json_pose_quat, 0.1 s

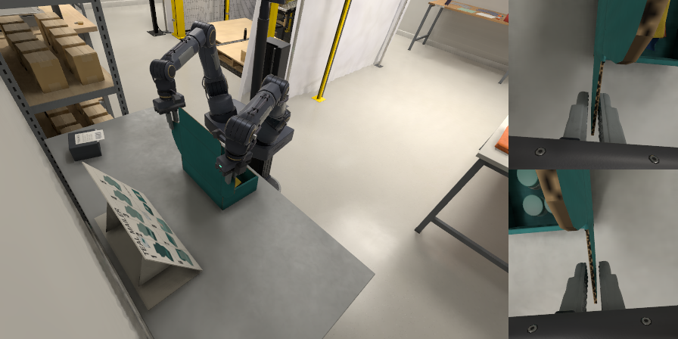R 503 -16 219, 2 13 -99, 98 -17 0, 12. L 571 351 218, -3 -14 -99, -98 17 0, 10. Base. Camera 1066 757 885, -61 -39 -69, -61 78 10
{"right": {"position": [0.503, -0.016, 0.219], "rotation": [0.045, -0.764, -0.642, -0.051], "gripper": 0.012}, "left": {"position": [0.571, 0.351, 0.218], "rotation": [0.053, 0.641, -0.764, 0.044], "gripper": 0.010}, "base": [0.000, 0.000, 0.000]}

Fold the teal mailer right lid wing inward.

{"right": {"position": [0.503, -0.016, 0.218], "rotation": [0.045, -0.764, -0.641, -0.053], "gripper": 0.010}, "left": {"rotation": [0.054, 0.641, -0.764, 0.044], "gripper": 0.007}}
